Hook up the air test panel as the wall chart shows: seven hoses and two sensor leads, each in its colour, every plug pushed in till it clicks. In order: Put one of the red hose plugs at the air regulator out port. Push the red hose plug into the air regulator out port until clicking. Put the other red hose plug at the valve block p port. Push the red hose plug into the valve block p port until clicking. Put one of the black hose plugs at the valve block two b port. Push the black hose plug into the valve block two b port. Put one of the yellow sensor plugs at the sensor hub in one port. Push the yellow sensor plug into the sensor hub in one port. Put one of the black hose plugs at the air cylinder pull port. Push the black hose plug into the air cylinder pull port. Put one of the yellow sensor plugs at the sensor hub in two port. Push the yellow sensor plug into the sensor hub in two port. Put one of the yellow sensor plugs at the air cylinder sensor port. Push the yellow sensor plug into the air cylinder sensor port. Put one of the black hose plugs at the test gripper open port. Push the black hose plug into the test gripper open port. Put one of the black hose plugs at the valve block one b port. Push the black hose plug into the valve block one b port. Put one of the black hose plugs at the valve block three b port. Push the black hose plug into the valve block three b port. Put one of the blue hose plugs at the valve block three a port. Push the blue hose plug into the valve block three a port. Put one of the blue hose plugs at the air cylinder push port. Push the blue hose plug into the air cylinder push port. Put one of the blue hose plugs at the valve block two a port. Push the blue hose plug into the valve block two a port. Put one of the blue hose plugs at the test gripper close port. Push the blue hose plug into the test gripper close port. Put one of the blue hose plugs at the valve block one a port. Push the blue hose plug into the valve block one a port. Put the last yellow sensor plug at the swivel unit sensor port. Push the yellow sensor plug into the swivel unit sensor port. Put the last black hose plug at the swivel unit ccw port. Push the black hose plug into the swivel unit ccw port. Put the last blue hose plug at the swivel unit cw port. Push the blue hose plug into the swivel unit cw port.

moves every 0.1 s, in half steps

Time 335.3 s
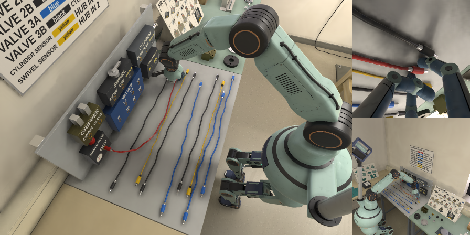C559 R501695424509595531527468591031t500528602i518511646m482511646e552582366

R500506500
hold
Ri501499501m501499501
Rm501498501
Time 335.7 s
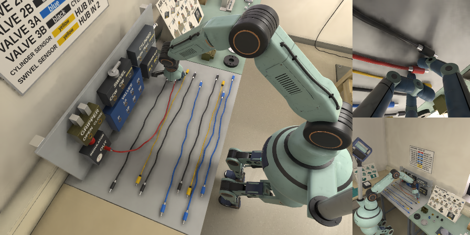C559 R501695424509595531527468591031t500528602i518511646m482511646e552582366

hold
Rm501497501
R500502500
R500498500
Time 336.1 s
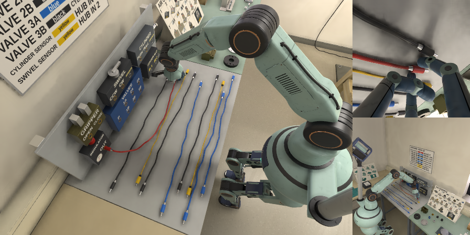C559 R501695424509595531527468591031t500528602i519510647m483510648e552582366

Ri499500499m499500499
Rm498501497
Rm498502497
R500498500m499501500
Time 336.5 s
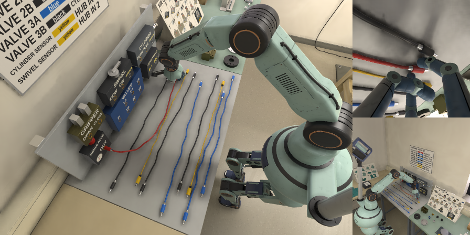C559 R501695424509595531527468591030t500528602i518510646m482510645e552582366

hold
R500500500
hold
R499500501m501500500
hold
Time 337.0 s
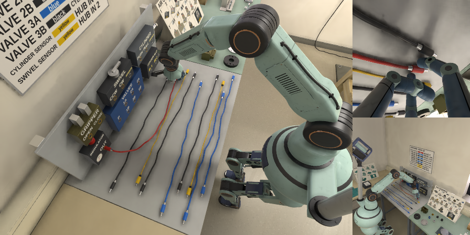C559 R501695424509595531527468591031t500528602i518510646m481511646e552582366

hold
Ri497499500m503498500
Ri485491494m515491494
Ri482490490m518490490
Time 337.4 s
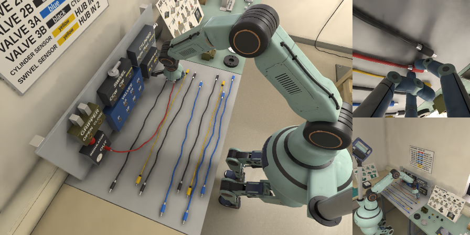C559 R501695424509595531527468591020t500528602i512506644m488506644e552582366

Ri483490489m517490489
Ri482493488m518493488
Ri480496488m520496488
Ri480498488m520499488
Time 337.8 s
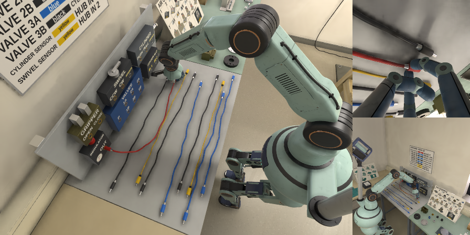C559 R501695424509595531527468591018t500528602i511501643m489501642e552582366

Rt500500499
Rt500500498
hold
hold
hold
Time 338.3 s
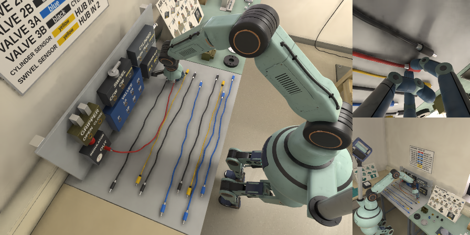C559 R501695424509595531527468591018t500528600i511501643m489501642e552582366

R500478500
R500456497500498500500
R497444491500486500500
R495442483500474500500
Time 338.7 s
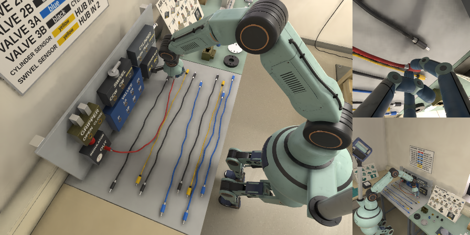C559 R500685423507595531520468593018t500528600i511501643m489501642e555577364

R487446471501468499500
R482452460501466499500
R478460453500464500500
R476468448499464499500
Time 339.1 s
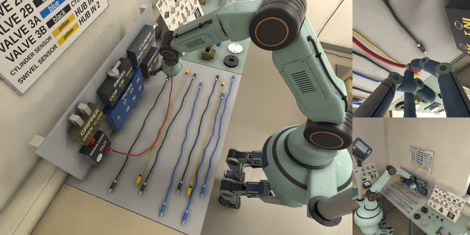C559 R496675414498594533496467594018t500528600i511501643m489501642e559569357

R474474445499464499500
R471476442500464500500
R472482441500464500500
R471486440499464501500
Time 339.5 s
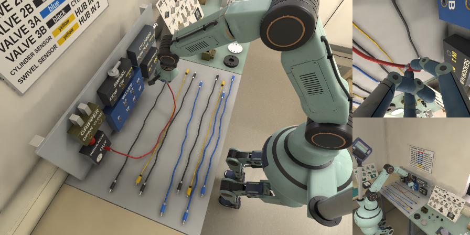C559 R490671401490594532470467589018t500528600i511501643m489502642e562564351

R472488441497464500500
R472490441499464499500
R470490441500464500500
R470490441500466500500
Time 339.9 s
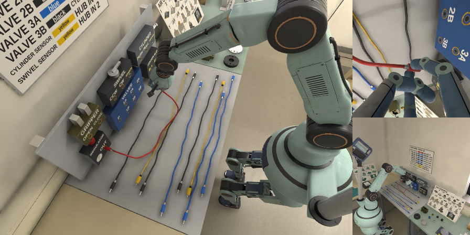C559 R483668388482594528447467578018t500528600i511501643m489502642e563561346

R470490441500464500500
R468492442499464499500
R467492444497464500500
R465494445499464501500
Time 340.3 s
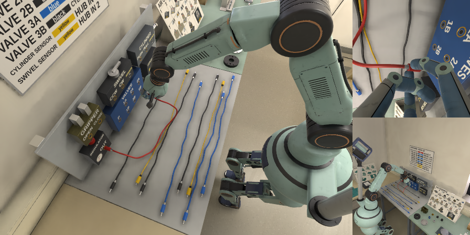C559 R477667375476595521428468562018t500528600i511501643m489502642e562560343

R464494446500464500500
R461494446500464500500
R459496448499464501500
R458496449499466501500
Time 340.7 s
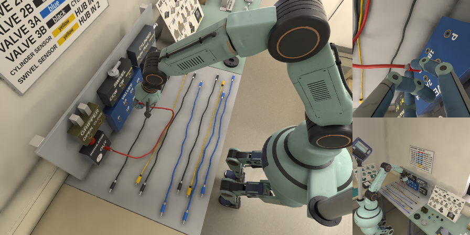C559 R468666364471595514414467540018t500528600i511501643m489502642e560562340

R454498450500476500500
R452498454500488500500
R459502462500494500500
R470502473
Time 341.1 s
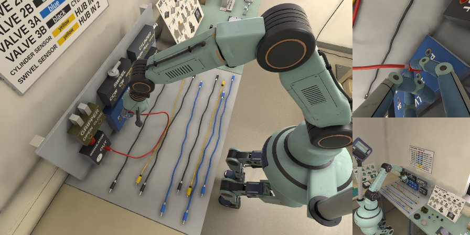C559 R459666354470595512411468532018t500528600i511501643m489502642e555566337

R485500487499500501500
hold
R500500500
hold
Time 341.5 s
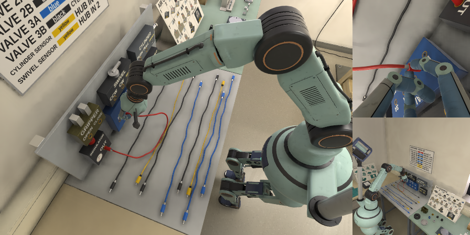C559 R458665353469595511411467532018t500528600i511501643m489502642e554567337

R500504500
R499516496
R496530493501502501500
R493544490501504501500
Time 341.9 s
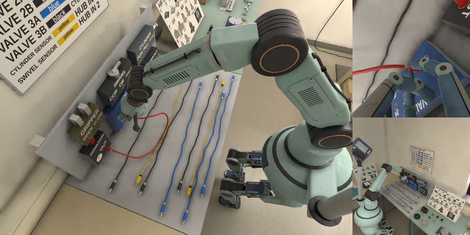C559 R457670352469594512412467533018t500528600i511501643m489502642e552568336

R490550490500506503500
R486540494500504503500
R483524499500504503500
R490510501501502501500
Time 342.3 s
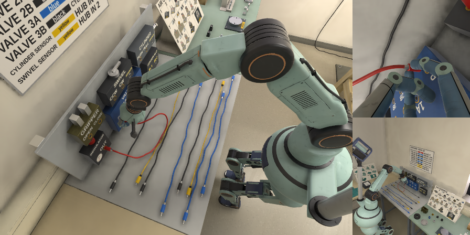C559 R454677351468594513413466536018t500528600i511501643m489502642e548573336

hold
R500500500
hold
hold
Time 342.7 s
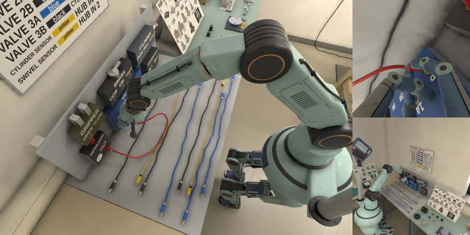C559 R454677351468594513413465535018t500528600i511501643m489502642e548573336

R497500503
R494500503
R491502503
R490500504
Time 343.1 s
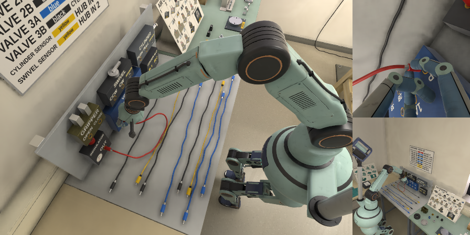C559 R452678352468594513413465535018t500528600i511501643m489502642e547574336

R490500504
R490500504
R490500504501500504500
R490500504503500506500
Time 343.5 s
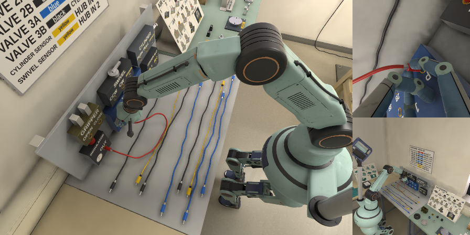C559 R451678353467593514414464535018t500528600i511499642m489501641e546575336

R490500504503500506500
R491500503501500507500
R499500499503500509500
R503500497504500507500
